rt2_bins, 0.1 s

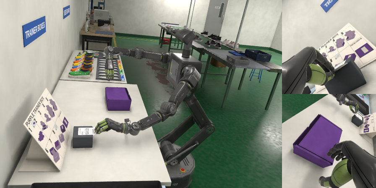R 576 -179 178, -9 -9 -99, 2 100 -9, 60, tips 15 9 124, 21 84 125, 4 85 125, -12 85 121, -28 87 109. L 711 511 83, 85 3 -52, -52 0 -85, 0, tips 15 -40 124, 21 -52 126, 4 -53 124, -13 -50 122, -27 -49 110. Base. Camera 781 1704 839, -23 -89 -39, -97 20 12

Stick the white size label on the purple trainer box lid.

0 128 128 128 128 128 128 95 128 128 128 128 128 128 128 128 128 128 128 128 128 128 128 124 128 131 128 128 128 255 128 128 128 128 128 128 128 128 128 128 128 128 128 128 128 128 128 128
